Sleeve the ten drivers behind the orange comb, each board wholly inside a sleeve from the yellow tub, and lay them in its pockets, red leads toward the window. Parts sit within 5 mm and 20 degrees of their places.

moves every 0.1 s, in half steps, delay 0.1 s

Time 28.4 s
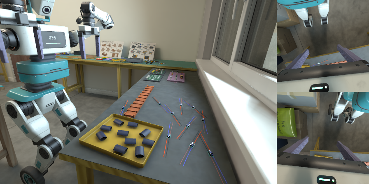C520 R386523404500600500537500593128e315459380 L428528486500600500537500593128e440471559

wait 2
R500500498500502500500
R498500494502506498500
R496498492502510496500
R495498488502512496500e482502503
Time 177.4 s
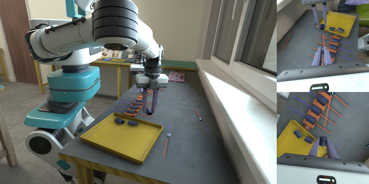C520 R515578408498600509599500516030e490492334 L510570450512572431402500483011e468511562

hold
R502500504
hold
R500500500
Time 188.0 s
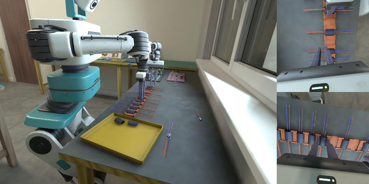C520 R508589474500600500528500596030e499503401 L529578513498599490402500518017e468504562

hold
hold
hold
R500494500
R500486500
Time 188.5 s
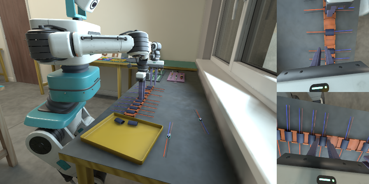C520 R508589474500600500528500596036e499503401 L529578513498599490402500518017e468504562

R500470500
R504460498500502500500
R515462487500512500500
R529472473500526500500
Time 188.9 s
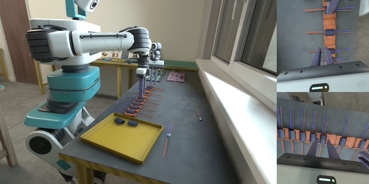C520 R509582473500600500530500596036e499500400 L529578513498599490402500518017e468504562

R556486453500548500500
R581494432500568500500
R594500418500580502500 L498500494500498500500e502492498
R600500412504584502500 L493500482500494500500
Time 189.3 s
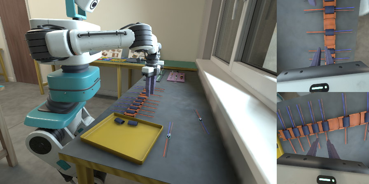C520 R522579461500600500565500576036e501498392 L529578513498599490402500517017e468504562

R602500411514586507500 L482500457502488500500
R604502413526588509494 L467500430504482500500
R602502413542588510500 L456500402504474500500
R602500413556586505500 L449500384502468500500
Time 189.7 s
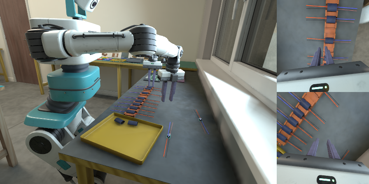C520 R545579442498599515598499519036e503500375 L523578502500600491400500506017e470503561

R602502413562584493500e461536342 L446500375502466500500e556492453
R600504414561582483500e447540355 L446498375502464500500e565486439
R590506422553576478500e443540385 L444500377502464502500e570490423
R577508433543564476500 L444500377502464502500
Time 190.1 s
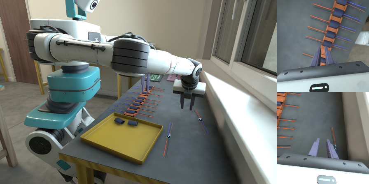C520 R567580423526582551590499456030e496509343 L512578474502600494402501481017e482501550

R556510453531546477500 L444500377502464502500
R537508470519532483500 L446500375502464502523
R519508487510518490500 L446500375502464502500
R508504496 L446502375502464502500
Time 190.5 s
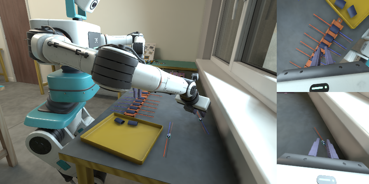C520 R578582413553565554571500430030e488513331 L499578447502600497410500456017e497500527

L444504375502466500500
R502500500 L444508377500466502500e512500366
L449512388500468502500e500506378
L457516400500472502500
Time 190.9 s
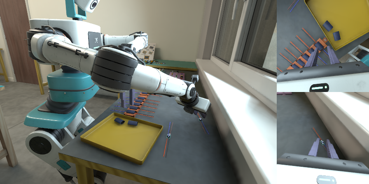C520 R578582413554564554570500429030e488514331 L487579420501600500425500434040e504501496

L466516420500478502500
L476514445498484500500
L487512469498490500500
L495508486
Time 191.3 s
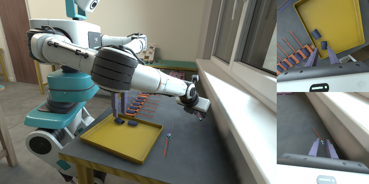C520 R578582413554564554570500429030e488514331 L480583405500600501436500423040e501504477

hold
hold
L500500500
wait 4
R502504502
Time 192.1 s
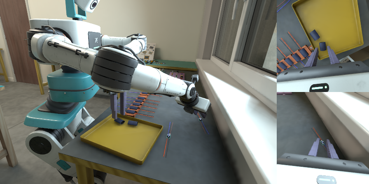C520 R578582413554564554570500429030e488514331 L480583404500600500436500423040e501505475

R508510506
R512518511500502500500
R515524513
R512524511
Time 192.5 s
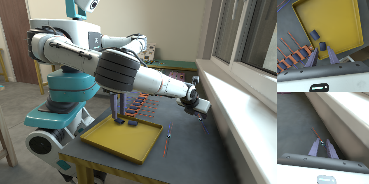C520 R580585415555564553570500428030e489515333 L480583404500600500436500423040e501505475

R506518504
R502510500
hold
R498500502500498500500
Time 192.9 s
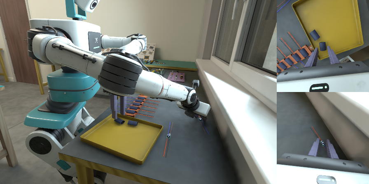C520 R582589416555564553570500428030e491518335 L480583404500600500436500423040e501505475

R492500506500494500500
R481500513500486500500
R471500521500478500500
R461500528500472500500
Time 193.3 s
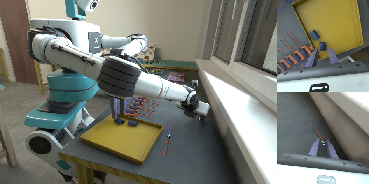C520 R579588418551564557575500434030e490519335 L480583404500600500436500423040e501505475

R456500532500470500500
R461500530500472500500
R469500523500476500500
R481500513502484500500
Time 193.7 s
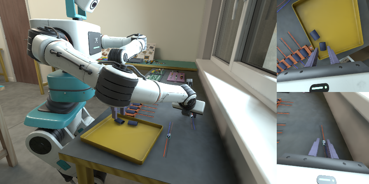C520 R570588424538565566587500451030e488524334 L480583404500600500436500423040e501505475

R494498504
R504492498500498500500
R508484492498498500492
R503476488500496500500
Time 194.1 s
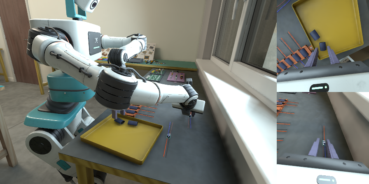C520 R569587425534564569590500456030e488526334 L480583404500600500436500423040e501505475

R493472484500492500500
R491478484500490500500
R491490486500492500500
R494498492
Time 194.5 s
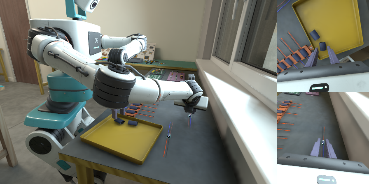C520 R568582422530564570592500461022e487524332 L480583404500600500436500423040e501505475

R498500496
hold
hold
R500502500
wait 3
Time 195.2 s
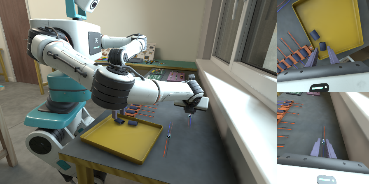C520 R568582421530564571592500461022e487524332 L480583404500600500436500423040e501505475

R502502504500498500500 L500504500
R506504508500496500500 L500510500
R509514514500494500500 L500518498
R513522519500494500500 L500524498
R511524515500496500500 L500524500
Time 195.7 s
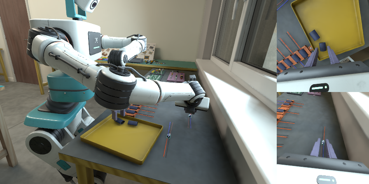C520 R569584423528564572593500464022e488526334 L480585404500600500436500423040e501506475

R506520508 L500518500
R502514504
R502506500 L500504500
hold
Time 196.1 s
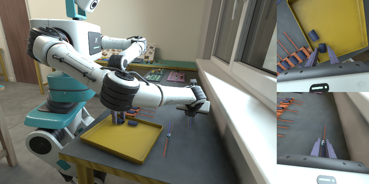C520 R570588425526564572594500466022e490529338 L480589403500600500436500423040e500508474

hold
R500500500500500500487 L500498500500502500488
hold
hold
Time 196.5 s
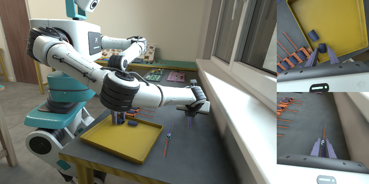C520 R570589425526564572594500466022e490529338 L480589403500600500436500423040e500508474

hold
R500500500500500500497
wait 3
L502494500
L500486500
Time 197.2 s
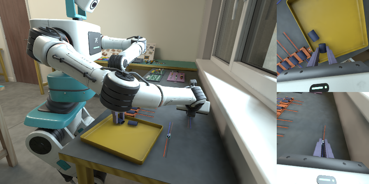C520 R570589425526564572594500466011e490529339 L480589404500600500436500423030e500508474

L500468500
R500498500 L502454502
R500492500 L509456514500508500500
R500482500 L519466531500516498500
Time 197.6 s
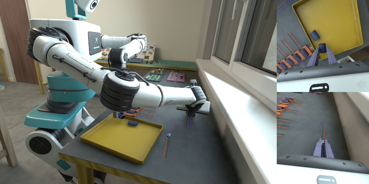C520 R570588425526564572594500466011e490529338 L481581404500600500435500424030e501504475

R500460500 L537482560498530498500
R498440500 L554492587496546498500
R490432500500498500500 L565498605496554498500
R474438501498496502500e491458474 L571500611496558498500
